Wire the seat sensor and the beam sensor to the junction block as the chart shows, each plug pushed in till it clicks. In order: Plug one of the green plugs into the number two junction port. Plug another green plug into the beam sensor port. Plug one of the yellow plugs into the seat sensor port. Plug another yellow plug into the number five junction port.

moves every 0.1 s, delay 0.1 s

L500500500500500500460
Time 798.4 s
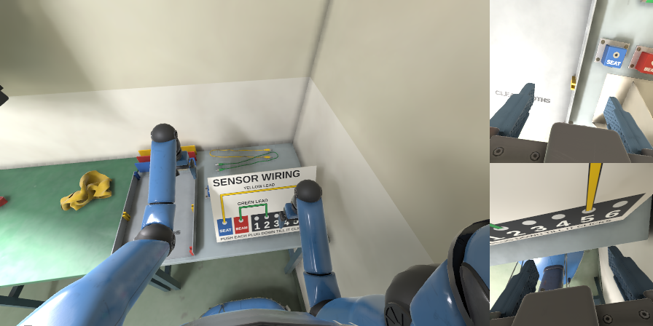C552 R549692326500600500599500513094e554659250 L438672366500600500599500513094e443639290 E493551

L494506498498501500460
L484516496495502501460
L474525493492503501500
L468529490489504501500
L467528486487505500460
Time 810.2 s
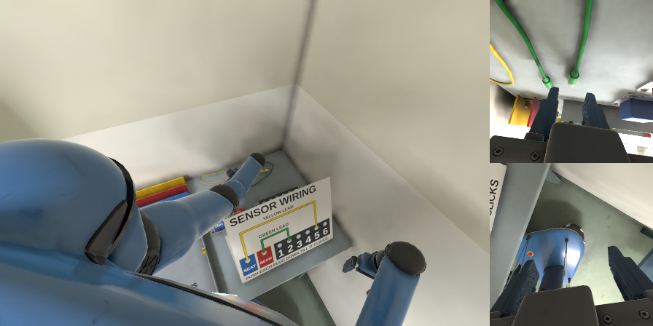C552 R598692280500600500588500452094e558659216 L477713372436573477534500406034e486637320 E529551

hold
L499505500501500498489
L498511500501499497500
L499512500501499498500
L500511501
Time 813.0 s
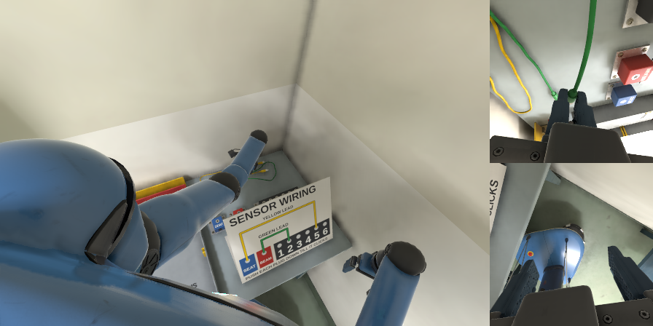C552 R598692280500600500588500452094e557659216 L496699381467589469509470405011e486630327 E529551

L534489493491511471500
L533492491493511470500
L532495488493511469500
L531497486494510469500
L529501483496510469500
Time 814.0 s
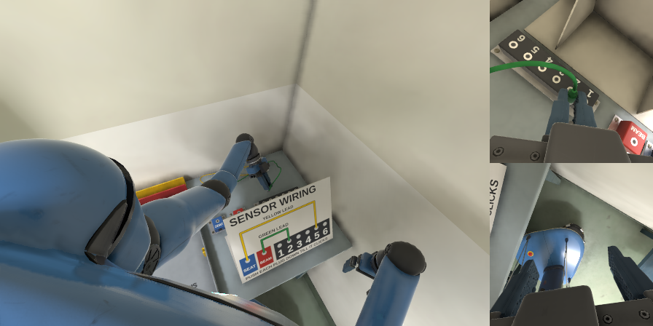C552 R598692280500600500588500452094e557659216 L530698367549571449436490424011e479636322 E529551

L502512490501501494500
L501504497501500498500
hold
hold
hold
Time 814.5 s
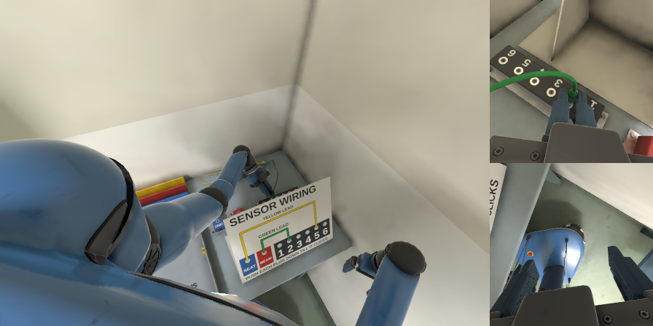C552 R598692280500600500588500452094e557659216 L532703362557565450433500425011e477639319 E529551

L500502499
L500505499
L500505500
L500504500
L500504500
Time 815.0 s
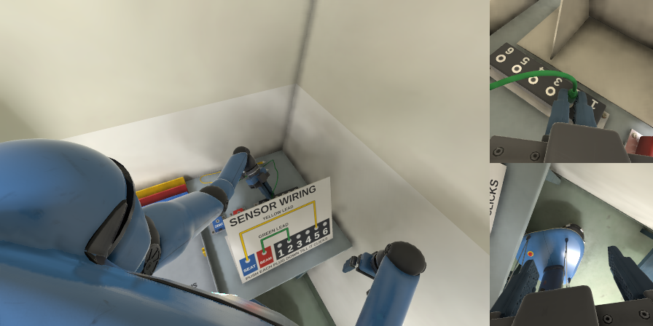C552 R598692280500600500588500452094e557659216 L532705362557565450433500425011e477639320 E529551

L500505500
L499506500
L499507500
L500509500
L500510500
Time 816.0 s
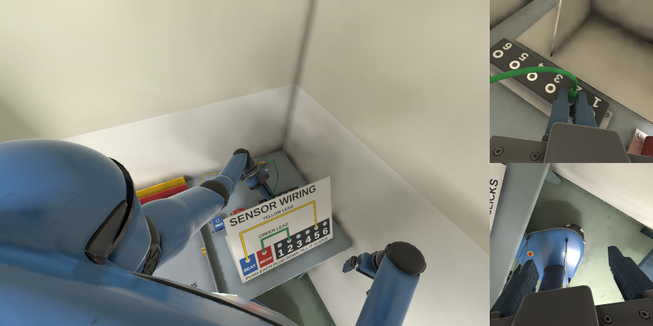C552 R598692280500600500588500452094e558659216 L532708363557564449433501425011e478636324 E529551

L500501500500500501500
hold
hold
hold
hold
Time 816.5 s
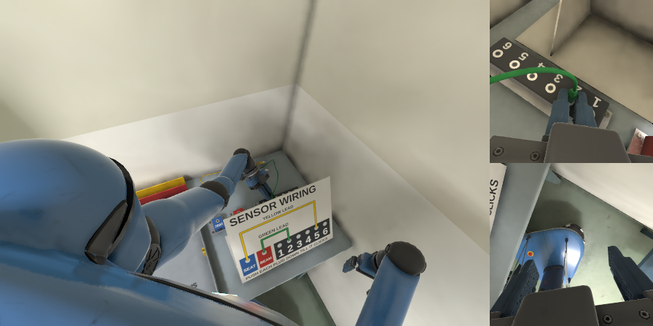C552 R598692280500600500588500452094e558659216 L532708362557565449433500425011e478636323 E529551

hold
hold
L499498500
L495493503502500502500
L490488508504500504500
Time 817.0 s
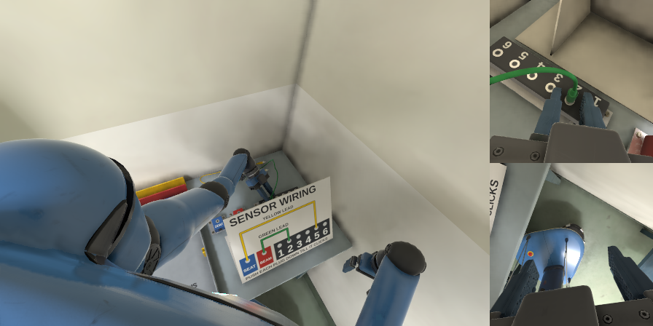C552 R598692280500600500588500452094e557659216 L531708362556565449433500425027e478637322 E529551

L485482513505500505500
L481476517506500507500
L480474519507500508500
L479477518506499509507
L478487517503496513500
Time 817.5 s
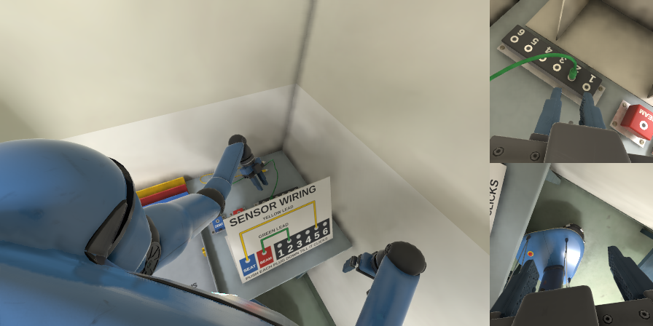C552 R598692280500600500588500452094e558659216 L522696371547577458434500425027e475640319 E529551

L477497515499492518500
L473502516498489523500
L468503517499487527500
L466502516501486528500
L465501514503485529500
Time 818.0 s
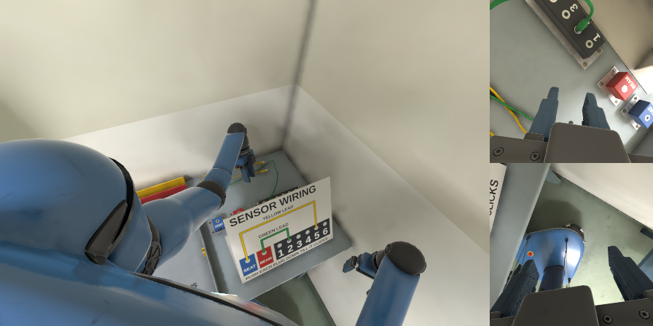C552 R598692280500600500588500452094e557659216 L506695380520591464455476414034e475636323 E529551

L466501512504485528500
L466501511505484528500
L466503509507484527500
L465508506508484527500
L464515501509484527500
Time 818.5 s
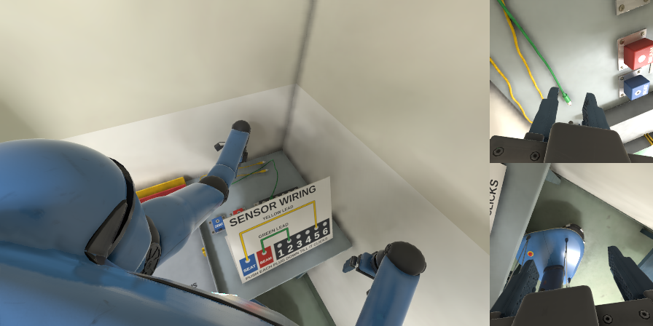C552 R598692280500600500588500452094e557659216 L487696387479594473498472404034e478634326 E529551

L464521496510484525500
L465528490510485523500
L467531485509488520500
L475527485506492514500
L484520488504495509500
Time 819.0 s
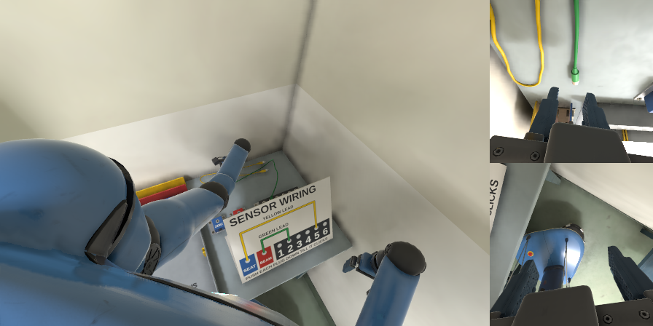C552 R598692280500600500588500452094e557659216 L468710382448582478533495406034e478637322 E529551

L493510493
L498504497501499501500
hold
hold
L499505499500499500492
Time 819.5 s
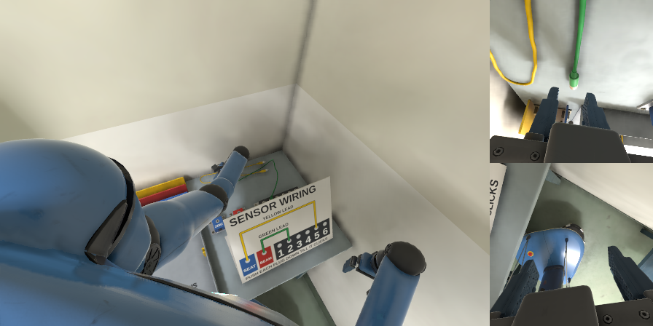C552 R598692280500600500588500452094e557659216 L465714380444580478536500407034e477638321 E529551

L498510499
L499512500
L500512501
L501509500
L501506500
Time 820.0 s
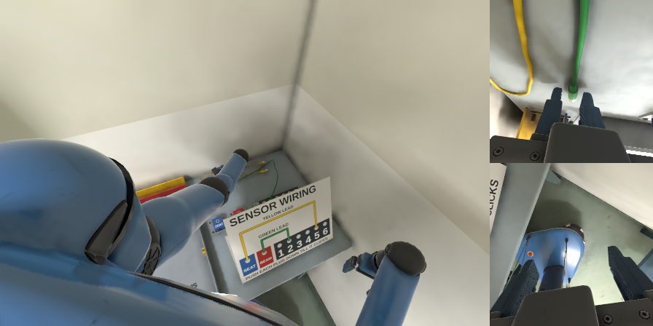C552 R598692280500600500588500452094e557659216 L464719380444580478537500407026e478634325 E529551

hold
hold
hold
L500501500500499500474
hold
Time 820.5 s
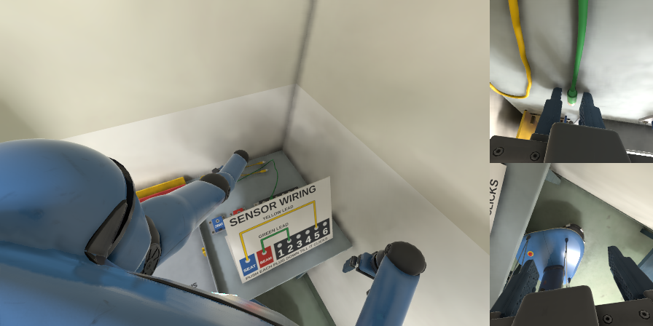C552 R598692280500600500588500452094e558659216 L464720380444580478537500407026e479632327 E529551

hold
hold
hold
hold
hold
hold
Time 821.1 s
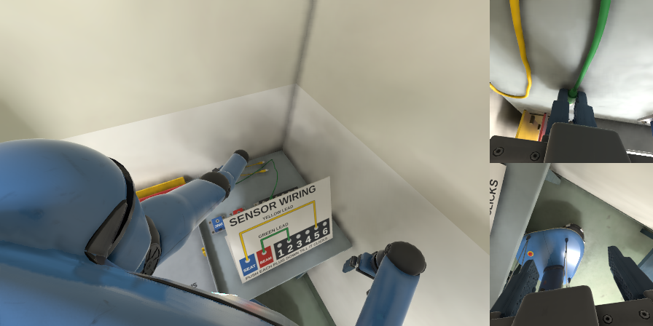C552 R598692280500600500588500452094e557659216 L464720380444580477538500408011e479632328 E529551

hold
L499496500
L500489501500500499500
L507481507500500495500
L516475513500499491500
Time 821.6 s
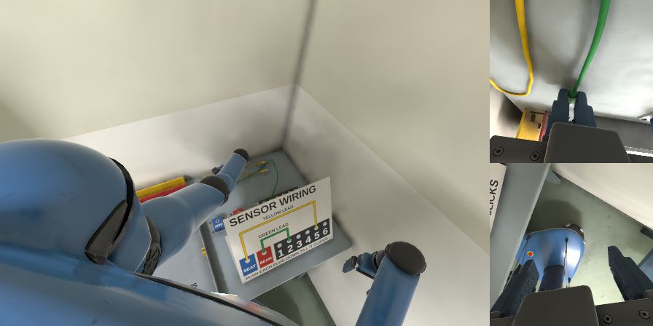C552 R598692280500600500588500452094e557659216 L465718380445580477538500408011e478635324 E529551

L522469516500499485500
L525466516500500479500
L523468511500501474500
L521473504500503471500
L518480495501505469500
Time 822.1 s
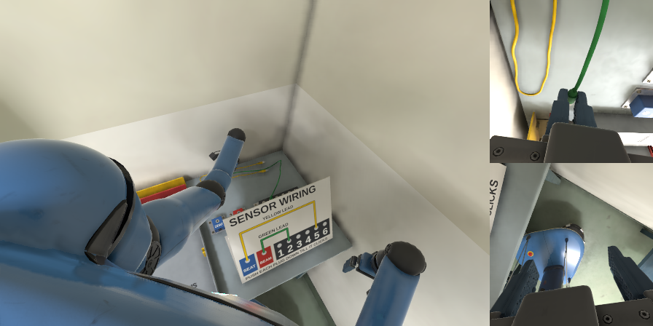C552 R598693280500600500588500452094e557659216 L476701388474594478536488407011e474637323 E529551

L516486488502507468500
L515490481502509467500
L514493476503510468500
L514497471505510468500
L514500465506511468500
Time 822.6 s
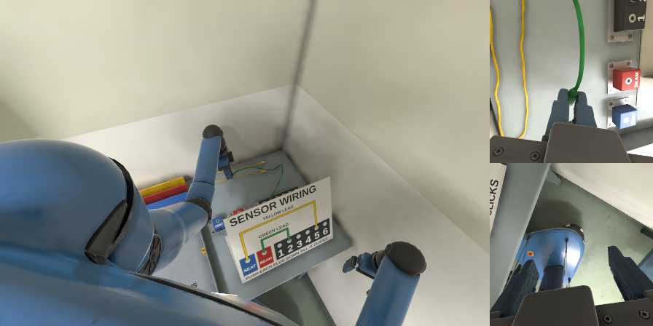C552 R598692280500600500588500452094e558659216 L486694380529594482510478403011e464646312 E529551

L514504458507511470500
L514508454507510472500
L512514453506508476500
L510519455505506481500
L507518465504504487500
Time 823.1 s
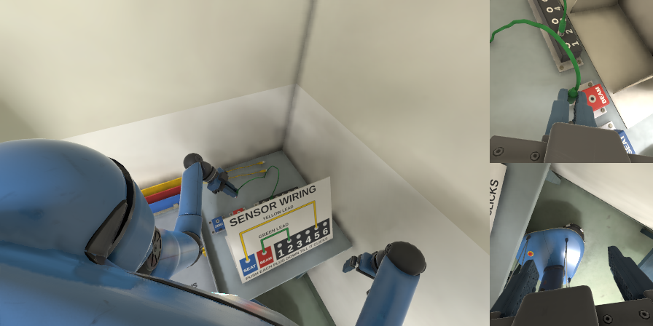C552 R598692280500600500588500452094e558659216 L493697358571569483483493402011e459656288 E529551

L504514476502502493500
L502508488501501497500
hold
hold
hold
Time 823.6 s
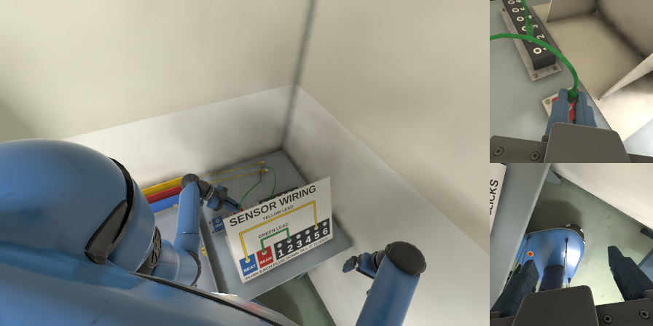C552 R598692280500600500588500452094e557659216 L495703346579559483478500402011e459658278 E529551

L500502500
L499505500
L499505500
L500504500
L500504500
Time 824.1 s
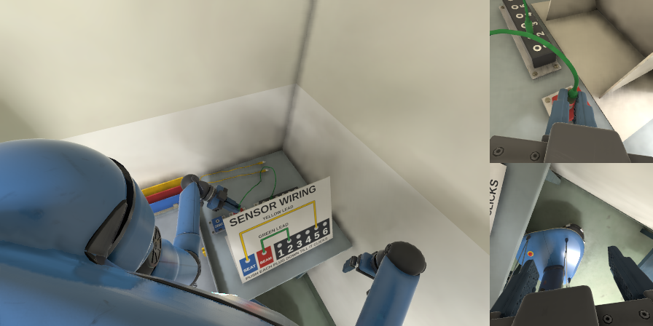C552 R598692280500600500588500452094e557659216 L495705346579559482478500402011e459658278 E529551

L500505500
L500506500
L500508500
L500509500
L500510500
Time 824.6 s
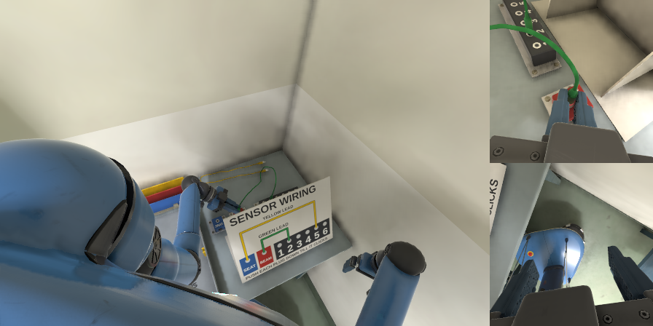C552 R598692280500600500588500452094e557659216 L495707347579559482478500402011e459658279 E529551

hold
hold
hold
L501503500
L501501500500500502516
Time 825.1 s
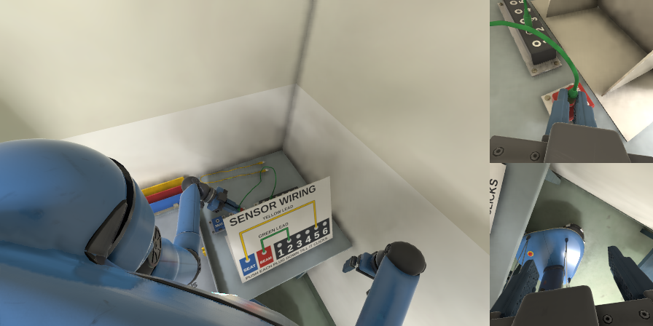C552 R598693280500600500588500452094e557659216 L495708347579558482478500402011e459658280 E529551

hold
hold
hold
hold
hold
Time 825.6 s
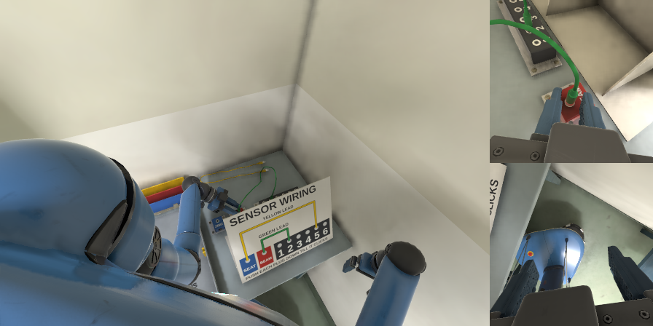C552 R598692280500600500588500452094e557659216 L495708346578559482478500402027e459658279 E529551

L498499500
L493494501501498503500
L487489503501496506500
L480483504502495510500
L475478506502494513500
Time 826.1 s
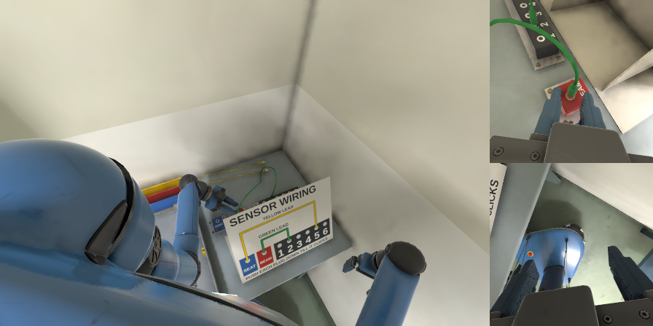C552 R598692280500600500588500452094e558659216 L491705347575565486482500402027e459658277 E529551

L473477506502493514500
L474478509501492513507
L480486518497487509500
L488495527493481504500
L492500533490475501500
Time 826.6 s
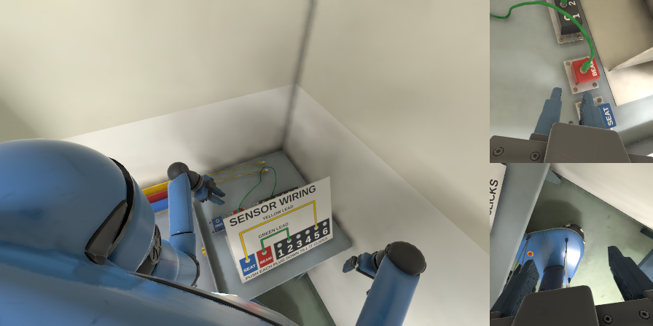C552 R598692280500600500588500452094e557659216 L478695355560580499502497400028e459658277 E529551

L493501536487471500500
L495502533485471498500
L499503528485472497500
L503505524483472496500
L506506521482472494500
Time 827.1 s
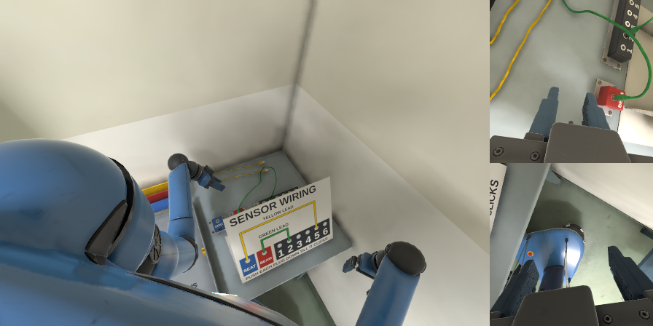C552 R598692280500600500588500452094e558659216 L476696372560579509552470420034e456656287 E529551

L509507519482473493500
L511508517481474493500
L513508516480475492500
L515508514479476492500
L516507513479476492500
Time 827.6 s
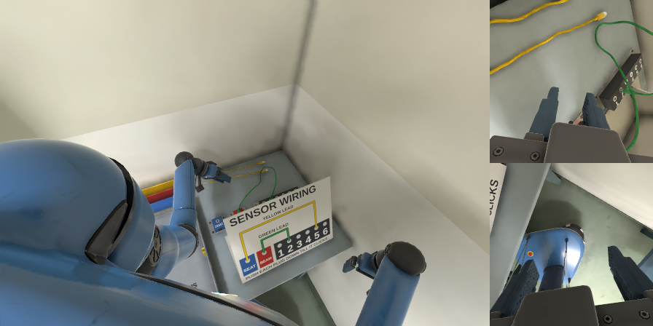C552 R598692280500600500588500452094e557659216 L482701382566574512574439471034e456654295 E529551

L517507513479476491500
L519506513479476491500
L520506513478476492500
L520505513478476492500
L520504514479477491500
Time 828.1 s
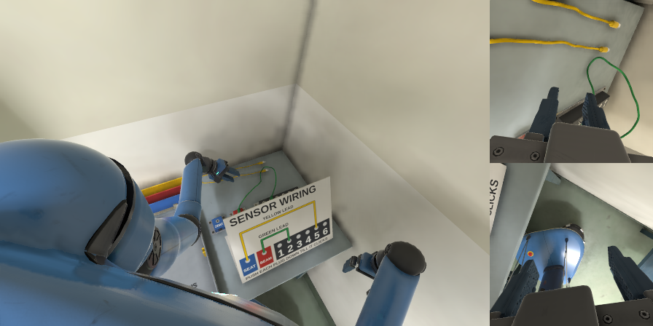C552 R598692280500600500588500452094e557659216 L492704390572568514562429533034e457651302 E529551

L520503515479477491500
L521504515478476492500
L521503517478476493500
L521503517479476492500
L521503518480475492500
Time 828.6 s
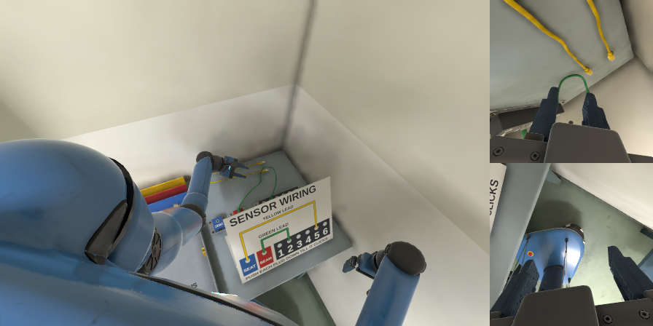C552 R598692280500600500588500452094e558659216 L504706399575563520524446581034e460647309 E529551

L522503518480474493500
L523504519480474493500
L522505519481474493500
L523507518482473494500
L523509516484473495500
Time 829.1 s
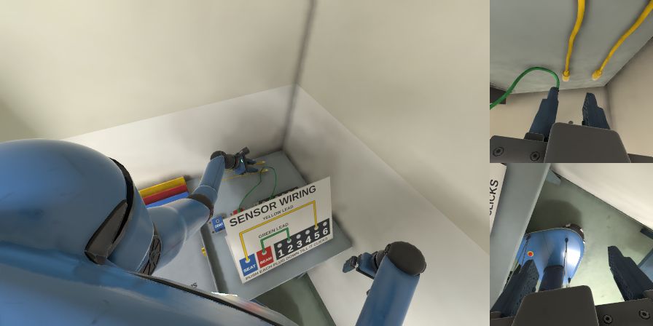C552 R598692280500600500588500452094e557659216 L517709409571563532473482595034e466643316 E529551

L519509511488478496500
L514507507492484497500
L507504503496491499500
hold
L500500499500500500500
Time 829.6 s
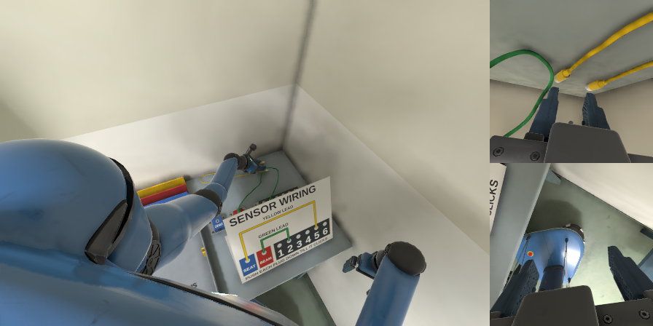C552 R598692280500600500588500452094e557659216 L525713414563566542445500583034e472641318 E529551

hold
L501500499500501500497
L504503498
L508506496
L508506495
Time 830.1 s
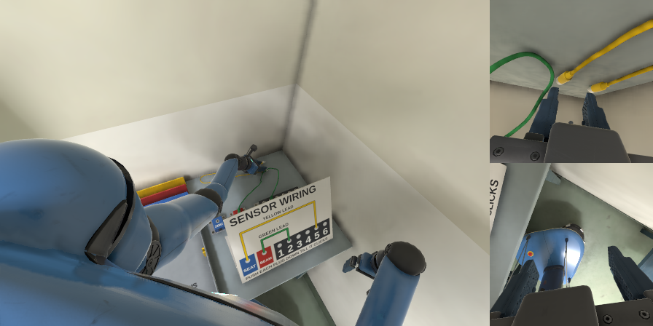C552 R598692280500600500588500452094e558659216 L526714413563566541445500584034e473641319 E529551

L507505496
L504507498
L501510500
L500509500
L499506500
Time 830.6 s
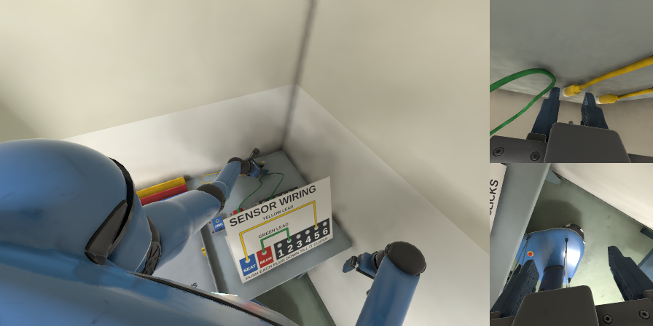C552 R598692280500600500588500452094e557659216 L529719412563565541445500584031e475638321 E529551

L499503499
hold
hold
L500501500500500501469
hold
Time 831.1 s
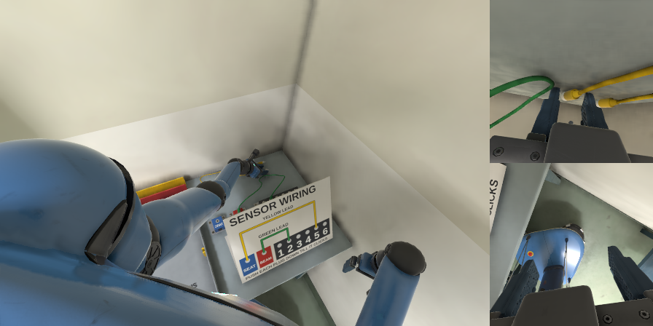C552 R598692280500600500588500452094e557659216 L528720412563565542445500584031e475637323 E529551

hold
hold
hold
L499501501500500500500
hold
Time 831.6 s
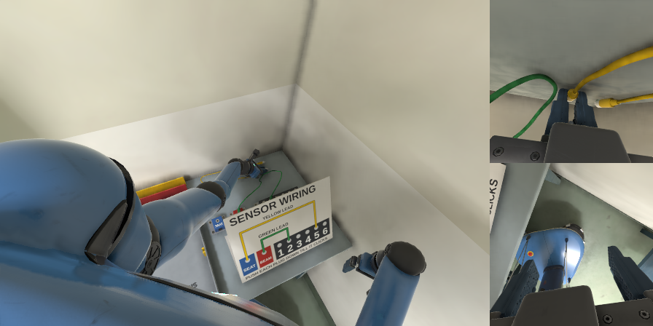C552 R598692280500600500588500452094e557659216 L528720412563566542445500584012e475637323 E529551

hold
hold
hold
hold
hold
L501496500
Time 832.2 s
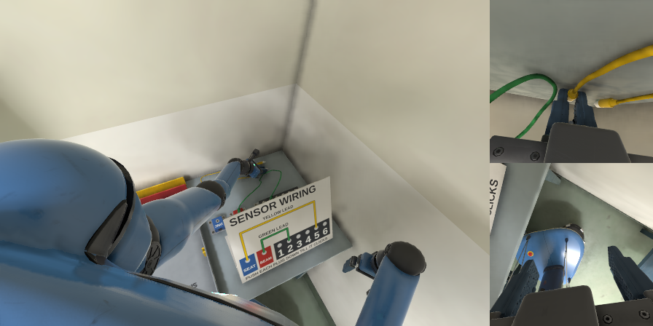C552 R598692280500600500588500452094e557659216 L528720412563566541445500584012e475637323 E529551

L501489501501502500500
L501481502506509501500
L501476502511516503500
L500473501515522504500
L497472499518525505500
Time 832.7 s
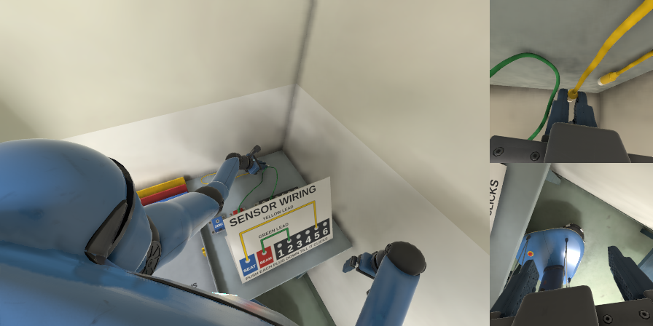C552 R598692280500600500588500452094e557659216 L529711412568563537461488591012e474640320 E529551

L494474497520526505500
L491478494521526505500
L488480492522525505500
L485483490523524506500
L482486489523523506500
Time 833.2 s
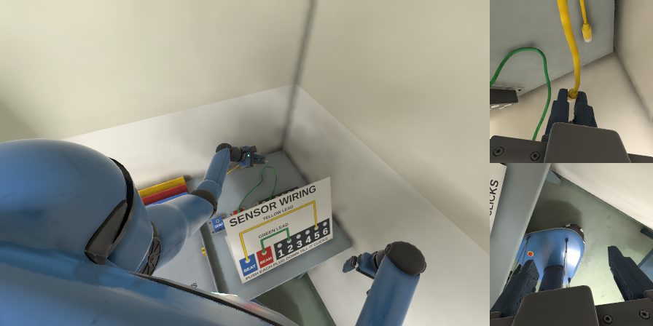C552 R598692280500600500588500452094e557659216 L524698410577558526510449585012e469641318 E529551

L480488488524523506500
L478490486525522507500
L476492485525521507500
L474494484525521507500
L473494484525521508500
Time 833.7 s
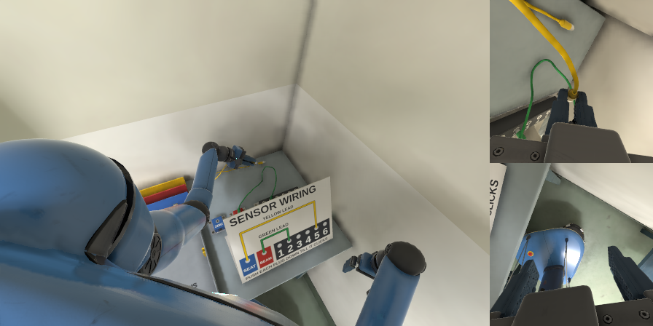C552 R598692280500600500588500452094e557659216 L511692402579558521547422540012e463646311 E529551

L471495483525520508500
L470497481526520508500
L470498479526520509500
L470498478525519510500
L470500475525520510500
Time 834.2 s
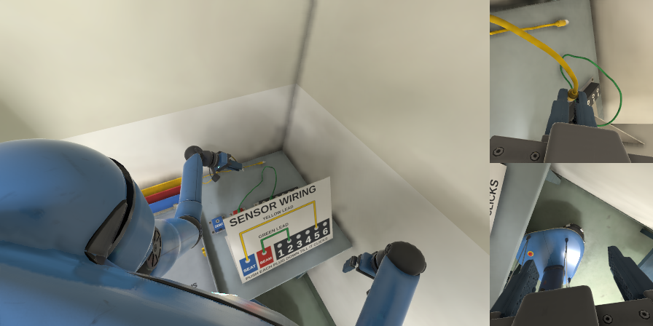C552 R598692280500600500588500452094e558659216 L495690391577561520564426479012e458652301 E529551

L470501472525521510500
L472503469524521510500
L473505466523521511500
L475508461522523511500
L479511457520524511500
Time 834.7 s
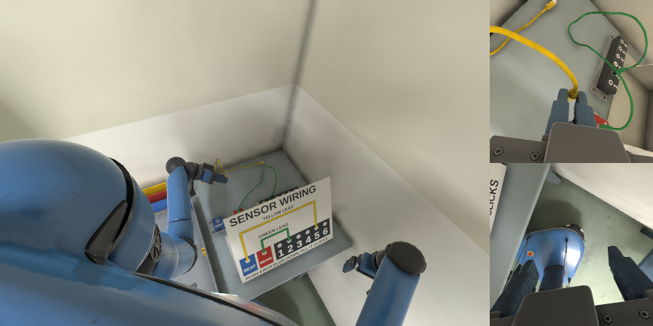C552 R598692280500600500588500452094e558659216 L479692374572567520556462426012e456656286 E529551

L483514453518524510500
L488515450515524509500
L493516448512523507500
L497516450509522505500
L500514459506518503500
